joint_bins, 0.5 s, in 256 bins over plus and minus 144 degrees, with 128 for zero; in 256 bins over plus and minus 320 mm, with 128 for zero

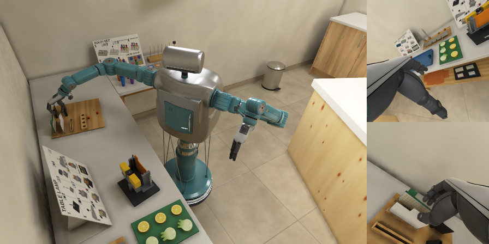R joints 110 90 -107 74 70 -48 34, 457 -715 149, 6 -5 -100, 75 -66 8, 29, tips 15 24 124, 24 69 125, 6 69 125. L joints 132 110 -82 136 95 -93 27, 309 420 302, 0 0 -100, -100 0 0, 96, tips 15 12 123, 21 -106 124, 4 -106 125. Torso joints 286. Base. Camera 1105 562 1129, -66 -36 -66, -50 87 3

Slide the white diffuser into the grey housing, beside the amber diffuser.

126 127 127 127 128 131 129 48 128 131 128 128 125 128 128 126 128 128 128 128 128 128 128 128 255 128 128 128 128 128 128 128 128 128 128 128 128 128
